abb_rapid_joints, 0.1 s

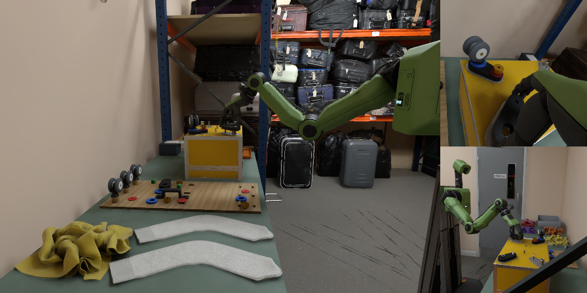R joints 49 17 87 -99 34, 665 -316 237, 12 12 -99, 77 -64 1, 89, tips 14 -4 124, 24 99 125, 6 100 126, -10 43 56. Torso joints 710. Base. Camera 512 854 391, 16 -97 -20, -99 -17 0
MoveAbsJ [49.0,17.2,86.5,-99.5,33.9], vmax, fine, tool0;
g_MoveTo 89.0;
Set_thumb [14.4,-4.2,124.0];
Set_index [23.9,99.4,125.1];
Set_middle [6.3,100.2,125.8];
Set_ring [-9.9,43.1,55.7];
Set_torso [709.6];
Set_base [0.0,0.0,0.0];

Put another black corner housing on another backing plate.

MoveAbsJ [48.0,17.2,86.4,-98.3,34.2], vmax, fine, tool0;
g_MoveTo 74.0;
Set_thumb [15.2,28.8,124.1];
Set_index [21.4,80.9,127.0];
Set_middle [7.7,86.1,125.8];
Set_ring [-9.9,43.1,55.6];
